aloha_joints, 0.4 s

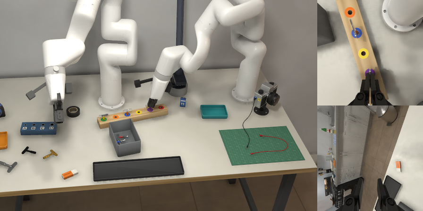R joints -9 -25 -22 148 51 22 3, 473 -540 271, 74 5 -67, -65 -20 -73, 31. L joints 62 12 14 136 7 18 -26, 173 -152 75, -2 -26 -97, -100 8 0, 2. Camera 1741 -402 1309, -77 14 -62, 14 99 4
[1.088, 0.215, 0.236, 2.366, 0.124, 0.320, -0.456, 0.03, -0.149, -0.429, -0.389, 2.578, 0.887, 0.383, 0.046, 0.34]

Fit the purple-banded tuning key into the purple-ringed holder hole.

[1.089, 0.218, 0.236, 2.366, 0.124, 0.318, -0.456, 0.18, -0.149, -0.429, -0.389, 2.578, 0.887, 0.383, 0.046, 0.34]
